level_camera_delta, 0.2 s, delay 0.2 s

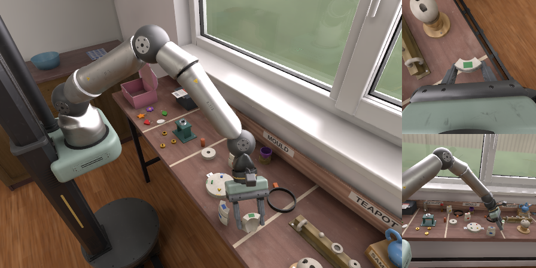R 105 638 380, 8 82 -57, -99 0 -15, 55. Base. Camera 689, -3 63 77, 100 5 0

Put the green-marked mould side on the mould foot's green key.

R481462532500466500490 B500500500
